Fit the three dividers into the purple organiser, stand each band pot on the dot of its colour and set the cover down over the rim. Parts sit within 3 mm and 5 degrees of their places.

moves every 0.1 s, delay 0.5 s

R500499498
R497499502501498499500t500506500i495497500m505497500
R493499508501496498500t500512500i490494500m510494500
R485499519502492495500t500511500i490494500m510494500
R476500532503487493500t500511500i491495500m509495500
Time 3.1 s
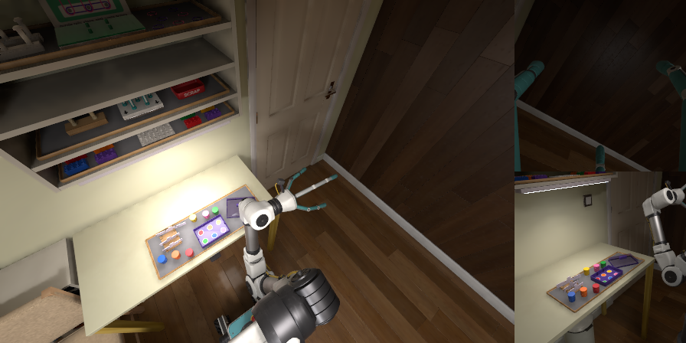C553 R562671363586507550551487415175t500404700i583548700m417548700e501745288

R469502540504482491500t500511500i490495500m510495500
R466504544504479490500t500511500i491495500m509495500
R464508541504477489500t500511500i491494500m509495500e539513485
R463511536503476489500t500511500i491494500m509494500e543513483
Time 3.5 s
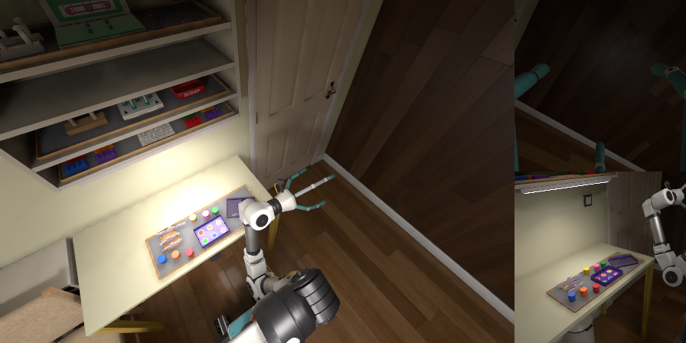C553 R560671366584505553553487417156t500416700i573542700m427542700e503746287

R462515530502475490500t500511500i490495500m509494500e546512480
R461517524502475491500t500511500i490495500m510494500
R460520518501475491500t500511500i490494500m510495500
R459523514500475491500t500511500i490494500m510495500
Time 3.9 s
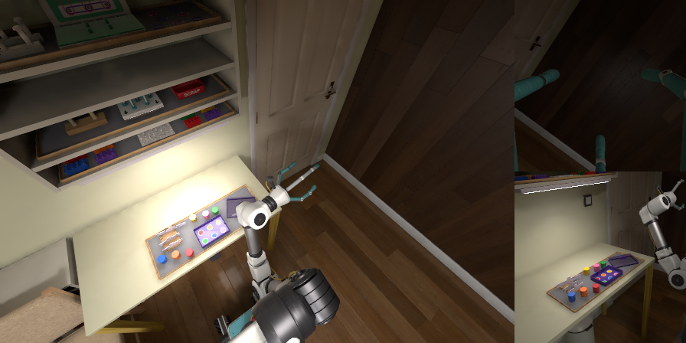C553 R549671381571494570568483429128t500430700i561535700m439536700e511750283

R459524510499475491500t500512500i490494500m510494500
R459525506498475492500t500512500i490494500m510494500e549501480
R459526504497475492500t500512500i490494500m510494500e549499484
R458527502497476492500t500512500i489494500m511494500e549497488
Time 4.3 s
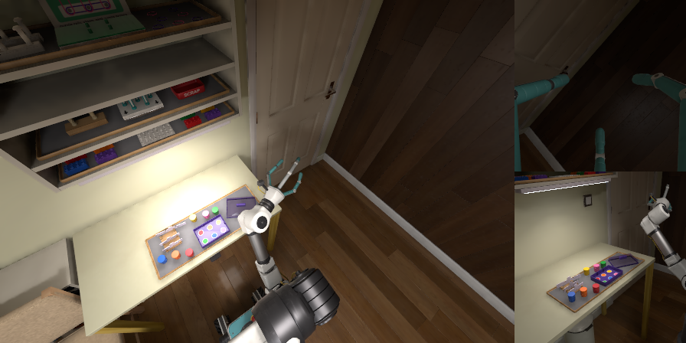C553 R535676392549485586583476449098t500446700i548528700m452528700e526753276

R457527500496476492500t500513500i489494500m511494500e548495492
R457527499495476492500t500513500i489494500m511494500e548492498
R457526498494475492500t500513500i489494500m511493500e548490504
R456526497494476492500t500506500i490494500m511494500e549488512
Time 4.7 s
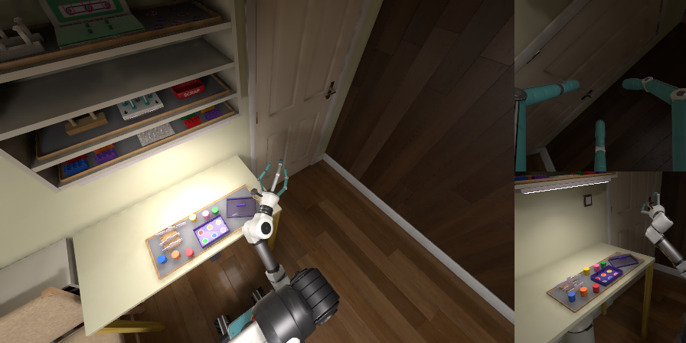C553 R520685396522484596591467474067t500462700i535520700m465520700e540754269

R455525495493476492500t500504500i495497500m505497500
R454525494493477491500t500503499i498498499m502499499
R454524493492477491500t500508498i493496497m507496497
R453524492491477490500t500501500i499499500m501499500e544477543
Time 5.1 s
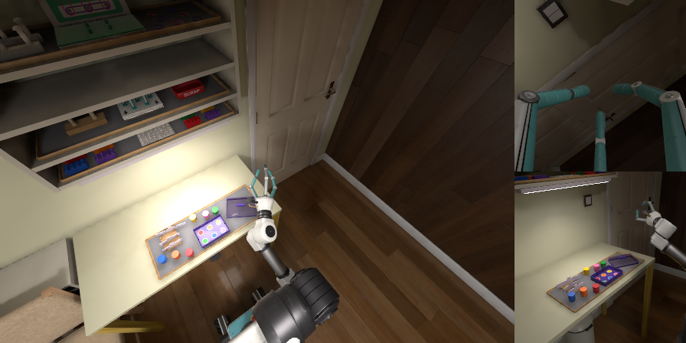C553 R502695397490489599590457504029t500482700i519511700m481511700e555752267

R452523491490478489500t500498501e541474551
R451523490490479488500m498501501e535471557
R450522489489480488500
R449521487488480487500
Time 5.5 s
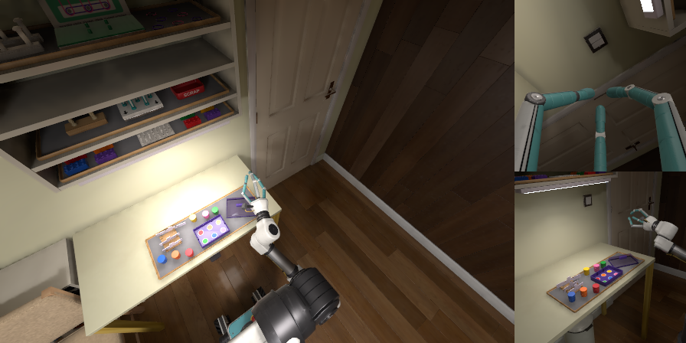C553 R487703396467497594583451527017t500486699i513507699m487508699e569748274

R448520485488480487500
R448520482488481486500e498470562
R447519480487482485500e487473561
R446518478487484483500e475476559
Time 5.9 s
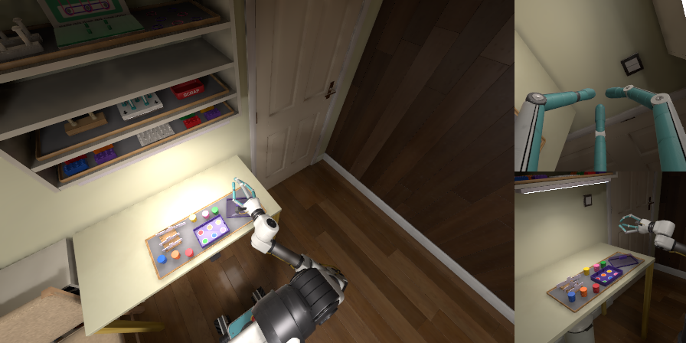C553 R469712392446512583567446551018t500485700i514508699m486508699e579740291

R444517475487485482500e462481555
R443517473487485482500e451484549
R441517470488486481500e441488544
R440517468488487480500e432489538
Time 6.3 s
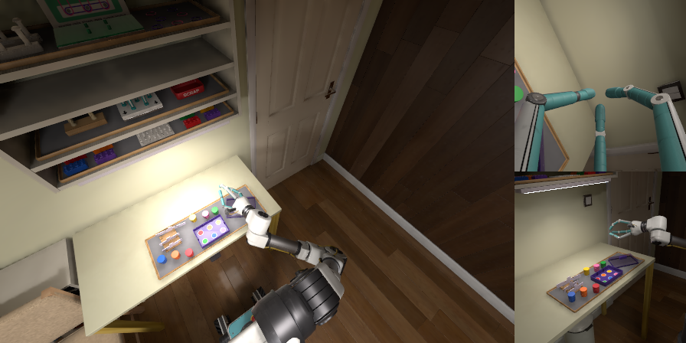C553 R451720386434532568546446570018t500485700i514508700m487508699e578732310

R439517465489488479500e423489532
R439517463489490479500e418487526
R439517462490491479500
R438517461491492478500
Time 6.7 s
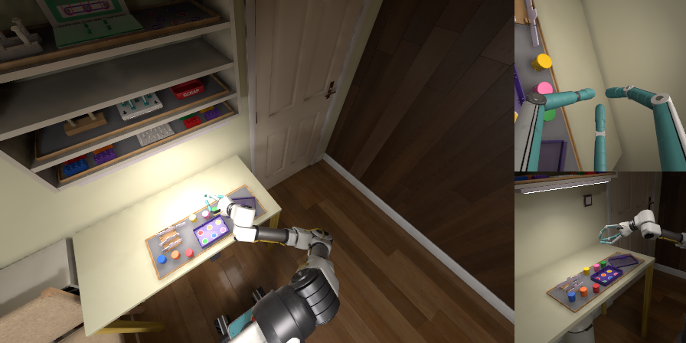C553 R432728377432554551523450584018t500485700i514508700m486508699e562727326

R441516462492492479500
R444515464493493480500
R455513470494495484500
R467509477496496489500
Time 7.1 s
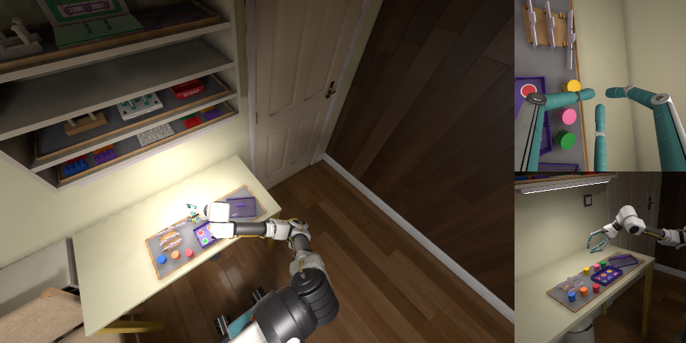C553 R411737363444576533500460591018t500485700i514508700m486508699e536724336

R481505485498498493500
hold
hold
hold
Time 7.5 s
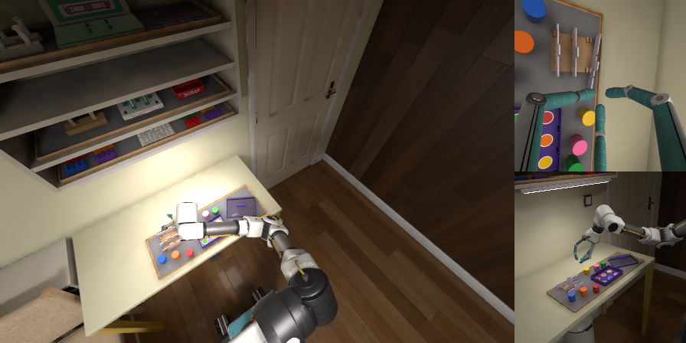C553 R397743353459588524486468594018t500485700i514508700m486508699e509718336

hold
hold
R499499498
R499498498
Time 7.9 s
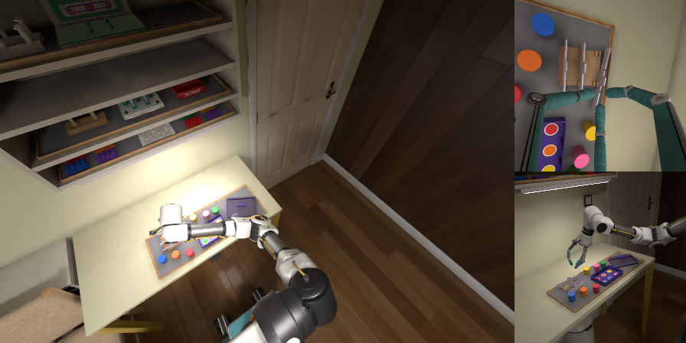C553 R393745350464591522483471594018t500485700i514508700m486508699e502716335

R499498497
Re501497503
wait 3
R498501500499499498500
R495504502499498496500
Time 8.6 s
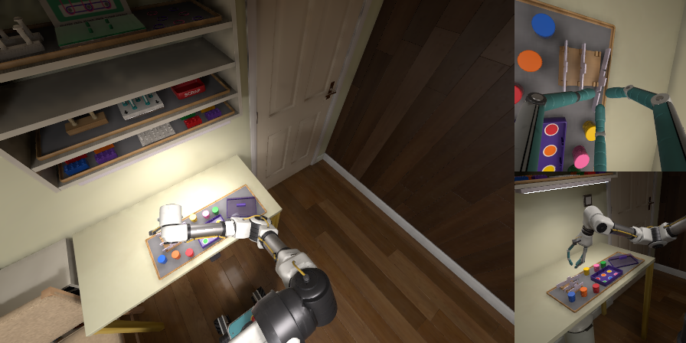C553 R392744349464591522483471594018t500485700i514508700m487508699e502716335

R490509506497496492500
R486514509496494489500
R483518513495492486500
R481521514494491484500
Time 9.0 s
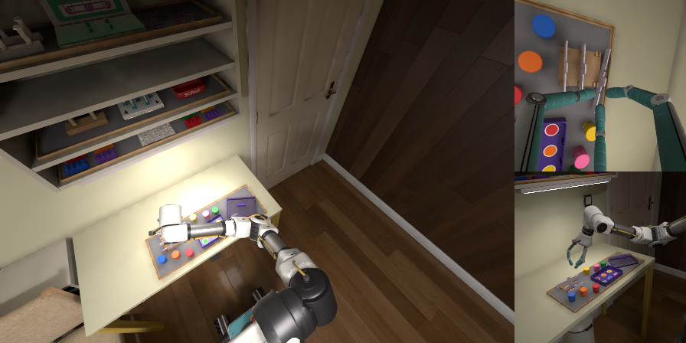C553 R392744349464591521482471594018t500485700i514508700m486508699e502715335

R480522515493490483500
R479522514492490483500
R481519513493491485500
R485517511494492487500
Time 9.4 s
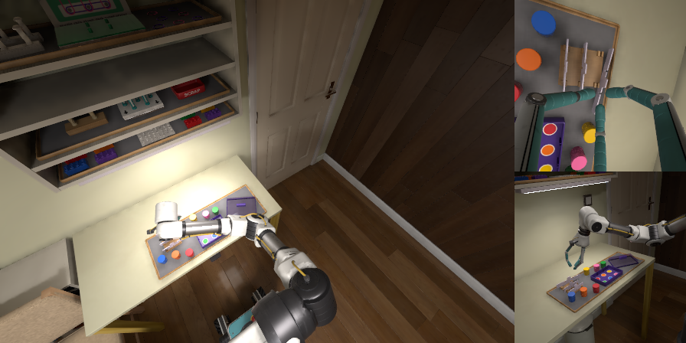C553 R389748351471594517476476594018t500485700i514508700m486508699e495710335

R490512509496495491500
R494508506497497494500
R497504503
hold
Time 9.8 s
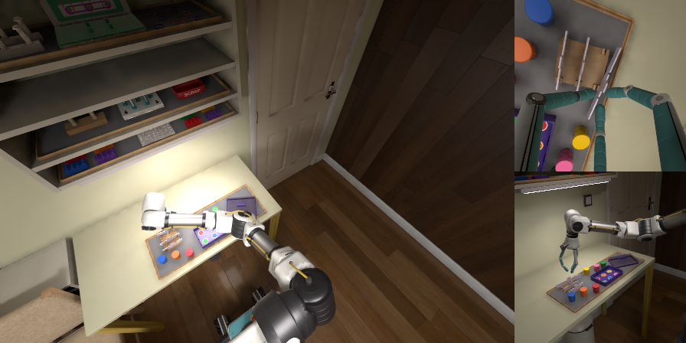C553 R383757356491599505460492591018t500485700i514508700m487508699e479698331

R500499499500499500500
hold
hold
hold
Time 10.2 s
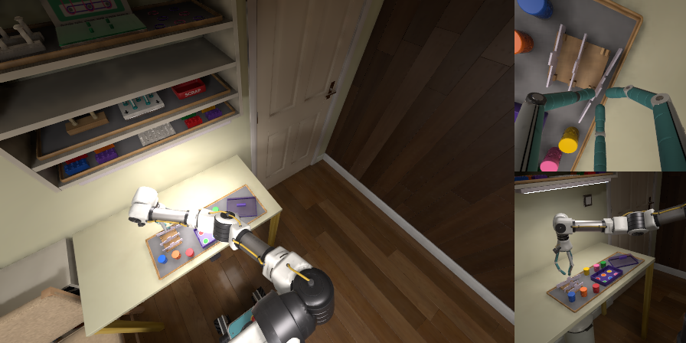C553 R382760359499600500456500590018t500485700i514508700m487508699e468690326

R501502497
R502505496
R502511496
R502515497t500503500i497499500m502499500
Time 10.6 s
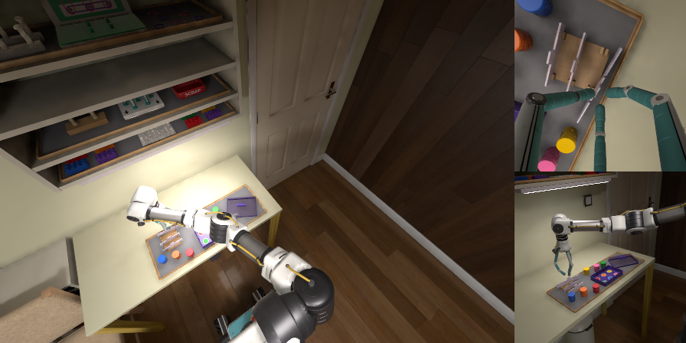C553 R381761359500600500455500589018t500485700i514508700m486508699e468689325

R501515498t500506500i495498500m504498500
R501512498
R500507498t500506500i496497500m504498500
Rt500506500i496497500m504498500
Rt500501500i500499500m504498500
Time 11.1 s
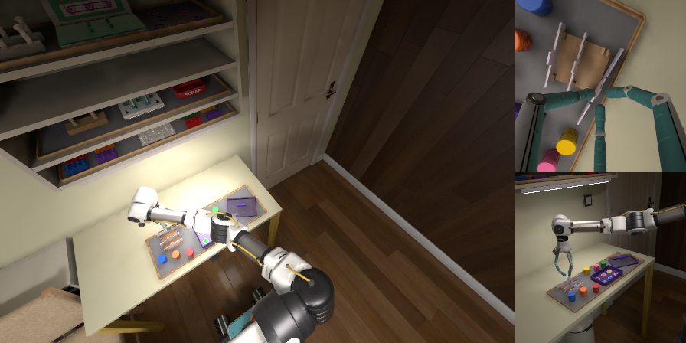C553 R382763358500600500455500589018t500485700i514508700m487508699e468691325

Rm504497500
Rm505496499
Rm505496500
R501498498t500506498i494497498m505496498
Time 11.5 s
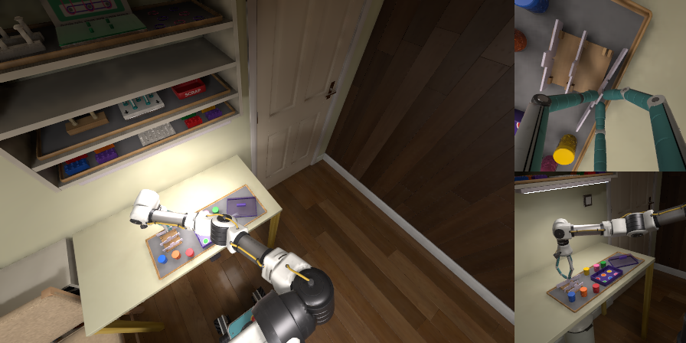C553 R382767358500600500455500589006t500492700i508505700m491506699e468692324

R500496498t500512495i486492494m512492494
R500490499t500518493i480488491m519488490
R502483499t500518493m519487489
R509473498501500500500i483488492
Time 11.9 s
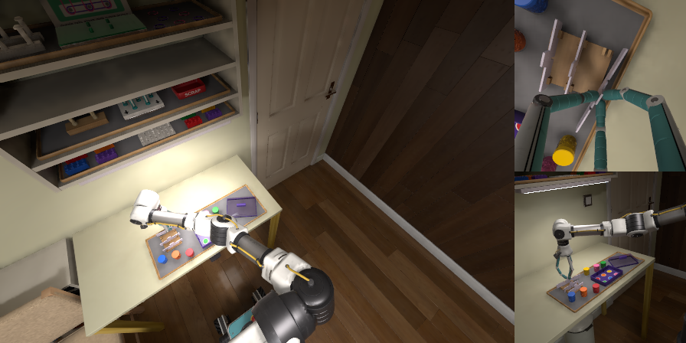C553 R382767358500600500455500589005t500491700i509505700m494504700e468692324

R521468497501499499500t500516494e524504523
R536471497501498499500
R550478496500497499500
R560488496500496499500e557526531
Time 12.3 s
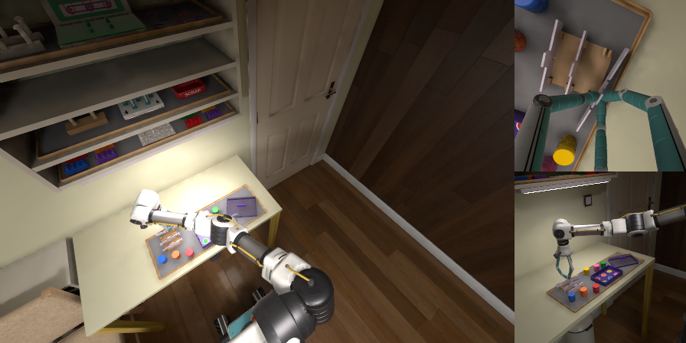C553 R382766358500600500455500589000t500493699i505504699m496504699e468692324

R565493496500496498500e563516534
R566497496501496498500i484488492m517486491e567501539
R567498495501496498500e569486541
R566500495500496498500e568478538
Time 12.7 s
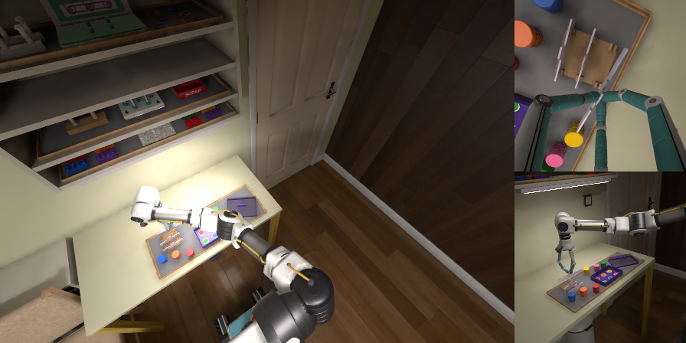C553 R391756358500600501453499588000t500493699i505504699m497504699e480696334

R564501494499496498500e564480530
R558505495499496498500e556491519
R550508495499497498500
R535510496
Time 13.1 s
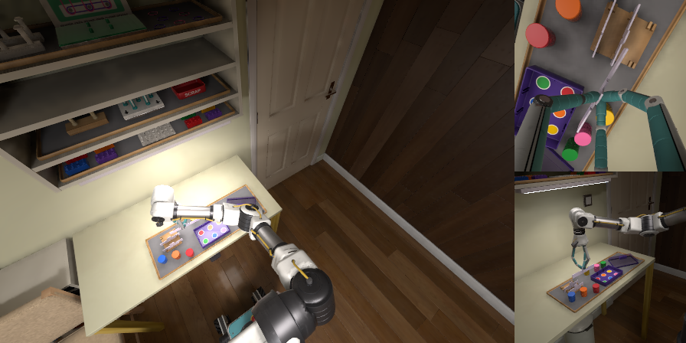C553 R412755357501600503449498586000t500493699i505504698m497504699e502699345

R521511497m517485490
R508508498500499499500
hold
hold
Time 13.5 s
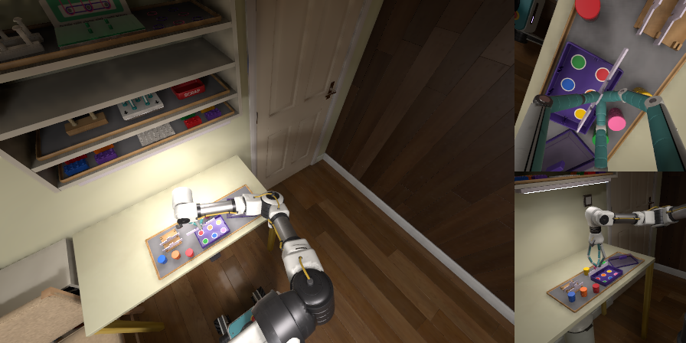C553 R432756356502600503445499584000t500493699i505504698m496504699e521695353

hold
hold
R501500499500500499500
R501502500499500498500i485487492m516484490
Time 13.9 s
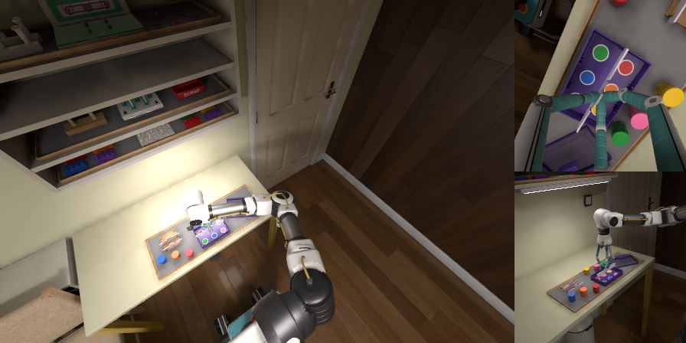C553 R437759355503600503445500583000t500493699i505504698m496503699e525697353

R500503500
R500503500
R499502499500500501500
R499502498
R499502498499500502500
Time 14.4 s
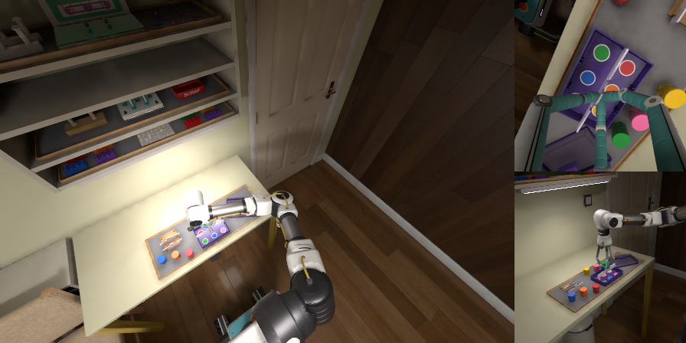C553 R437760355504600502444500583000t500493699i505504698m496503699e525697353

R501502499498500503500
R501502500
R502501500499500502500
hold
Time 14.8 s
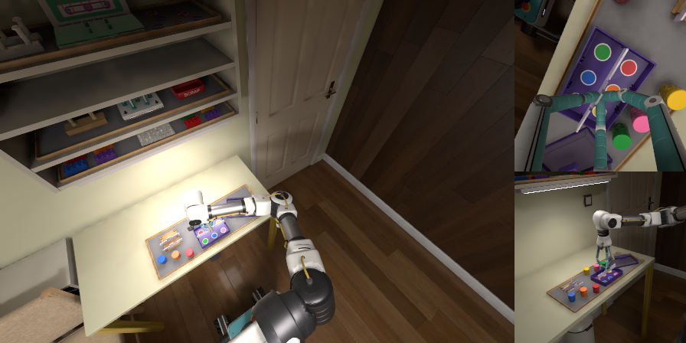C553 R437761355505600502444501583000t500493699i505503698m496503699e525697353

R500500499
hold
R500501498
R500502498
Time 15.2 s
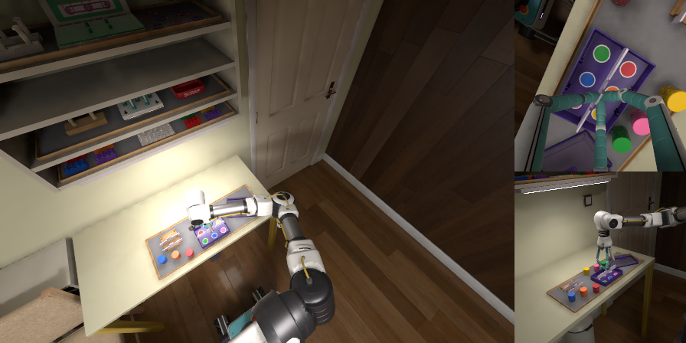C553 R437762355502600500444501583000t500493699i505503698m496503699e527698353

R500503499t500517493i486487493m515484490
Ri482489491m518488490
R500501499
hold
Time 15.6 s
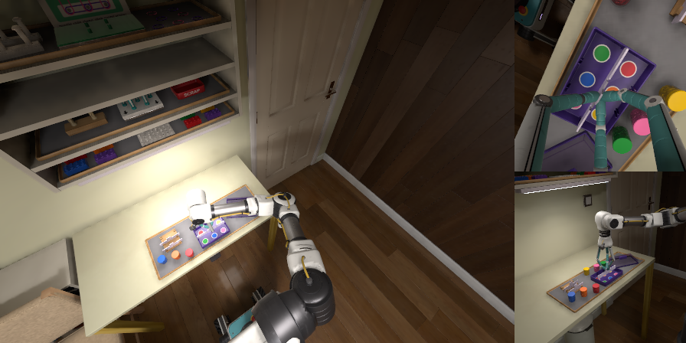C553 R437762355501600500444501583000t500493699i505503698m496503699e528698352

hold
R500503499t500525489i472482484m529481483
R500508499t500533483i462477475m538476474
R500512499t500534483i461476475m539475474
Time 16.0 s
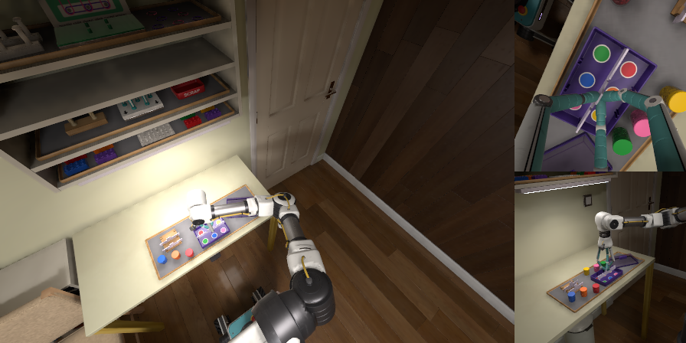C553 R437763355501600500444501583000t500493699i505504698m497504699e528699352

R500514499i462476475
R501515499t500532484m538475474
R500513499
R500509499
hold
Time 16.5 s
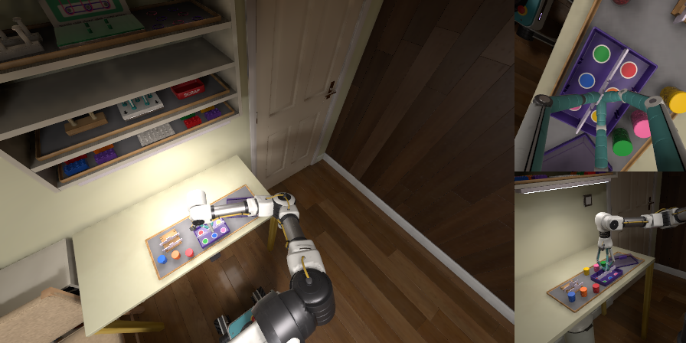C553 R437764356501600500444501583000t500495698i504504698m497504698e528699352

R500507499
hold
hold
R500504499t500517493i480487490m521487489
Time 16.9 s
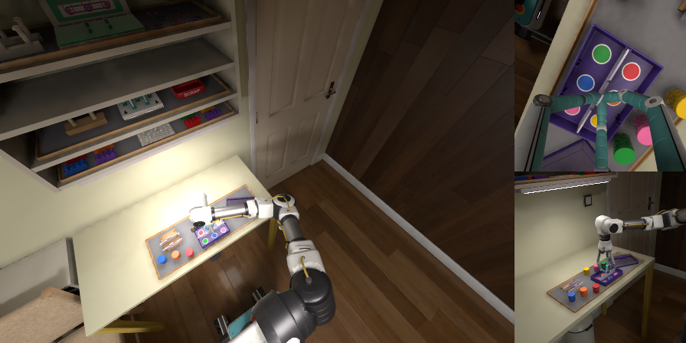C553 R437768356501600500444501583000t500495698i504504698m497504698e527701352

R500501499t500500501i500500501m500500501
R500500499t500499500i501500500m499500500
R500499498t500499500i501500500m499500500
Rt500499499i501500499m499500499
R500496498t500498500i502501500m498501500
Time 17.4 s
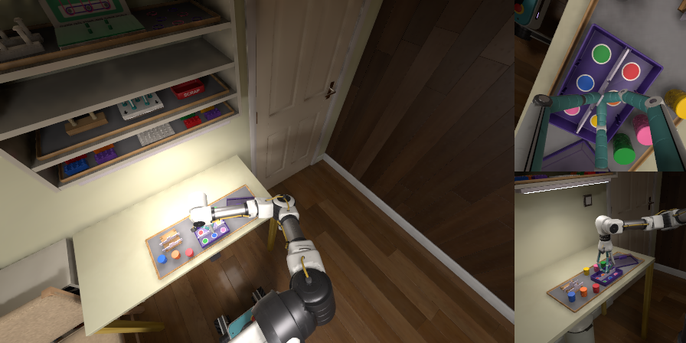C553 R437768357501600500444501583000t500495698i504504698m497504698e527701352

R500490498t500497500m497501500
R497483498t500498500
R486477493t500496500i504501500m494502500
R471476487t500496501i505501501
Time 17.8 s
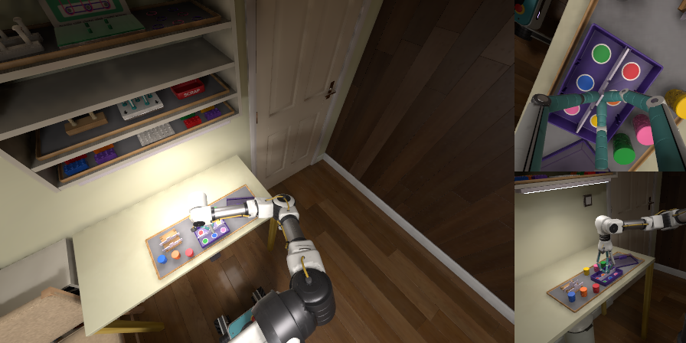C553 R437768356501600500444501583003t500492698i506506698m495505699e528701351

R456481481500499500500i504501501m496501501e457491497
R445487477t500498501m498500501
R440493475500498500500i501501500
R438497473m499500500
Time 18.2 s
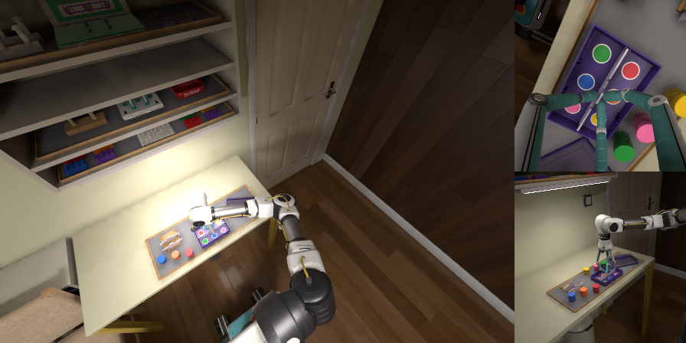C553 R437765355501600500444501583008t500489698i508506698m492507699e527699352

R437498473501498501500i501500500
R437499473
R441499475501498502500
R448499478e453489476
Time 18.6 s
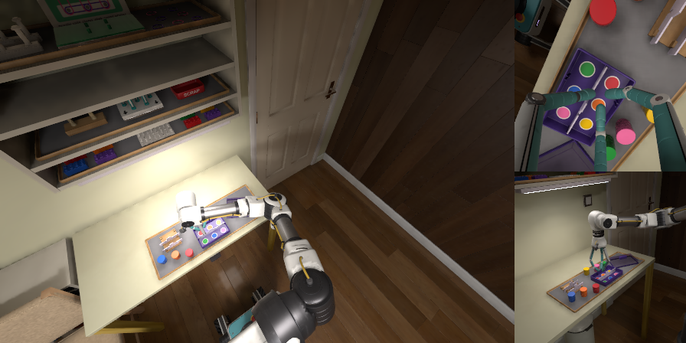C553 R423759350501600499444501583017t500485699i512507699m487508700e510697350

R461499483
R474498488
R486499493
R494499496
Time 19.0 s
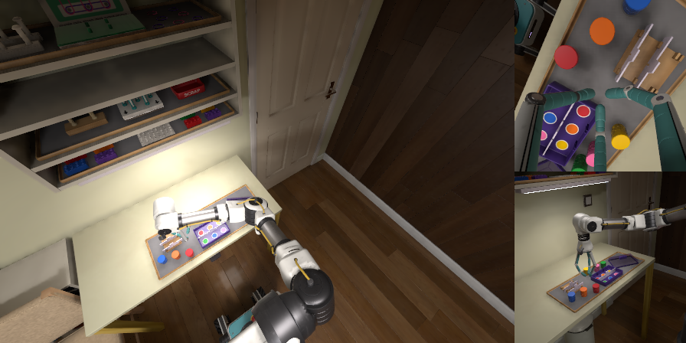C553 R400759341501600500442501581019t500484699i513508699m486508700e491695342

hold
hold
hold
R500504499
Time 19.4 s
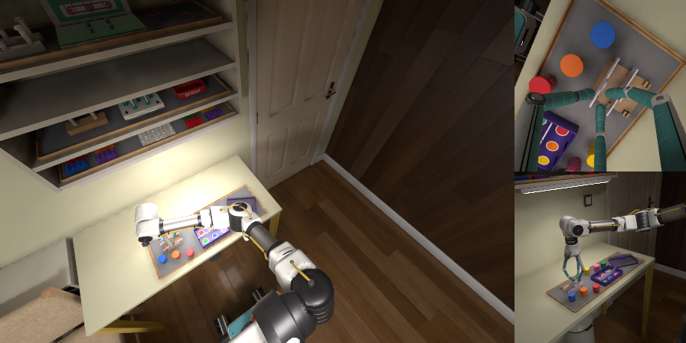C553 R390759337500600500441500581019t500484699i513508699m486508700e482693337

R500509499
R500516499
R499519499t500503500i499499501m503498500
R499518499500499500500t500505500i497498501m505497500
R500515498t500505500i496498500
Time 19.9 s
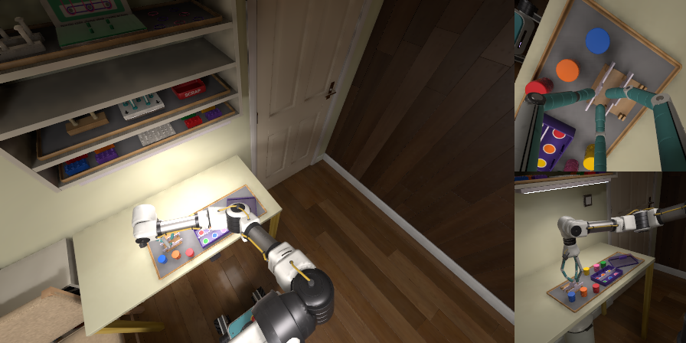C553 R389759337500600500441500581019t500484699i513508699m486508700e482693337

R500509499t500505500i495497500m505497500
Rt500505500i495497500m505497500
Rt500501500i495497500m505497500
R500500498i494497499m500500499
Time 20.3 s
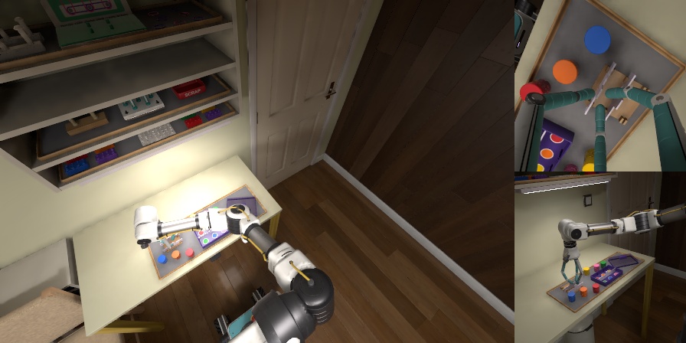C553 R389764337500600500441500581016t500486699i513507700m488507700e481695335

Rt500505498i495497497m505497497
Rt500512496i490493495m512492495
R500498499t500517494i482489491m520488491
R500495499t500517493i480487490m520487490
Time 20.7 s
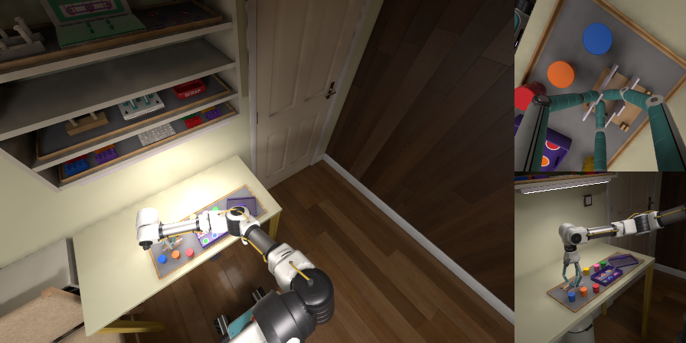C553 R389767337500600500440500580004t500491700i508504700m493504700e481696335

R500488499
R501481499501501500500
R506477501500507500500
R512477503500513499500
